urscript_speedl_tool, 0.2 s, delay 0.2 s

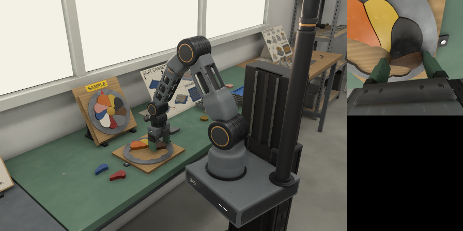R -77 722 1215, 0 100 0, 66 0 75, 79. Base. Camera 755, -1 43 90, 100 2 0

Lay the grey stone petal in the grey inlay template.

speedl(in_tool([-0.001, 0.005, -0.070, 0.00, 0.00, 0.04]), a=5)
rq_move(40)
set_base([0.000, 0.000, 0.00])
